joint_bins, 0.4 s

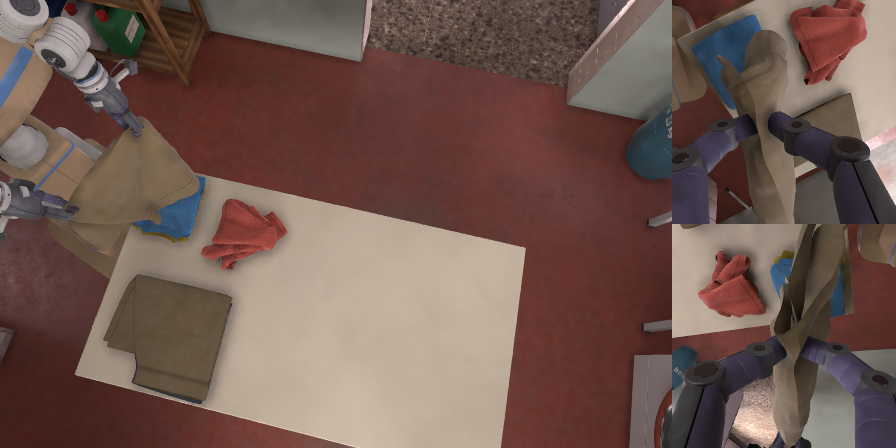R joints 127 4 -105 67 -70 36 -20, 478 -42 369, 16 31 -94, -98 0 -17, 3, tips 0 -3 144, 0 17 144. L joints 135 15 -115 83 -71 32 -22, 478 165 370, 26 -9 -96, 97 0 26, 1, tips 0 -4 143, 0 -23 145. Torso joints 551. Base. Camera 1086 19 1263, -15 23 -96, 83 55 0

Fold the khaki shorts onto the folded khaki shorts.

127 129 127 127 129 129 126 0 128 128 128 128 128 128 127 125 127 124 128 129 127 1 128 128 128 128 128 128 128 139 110 130
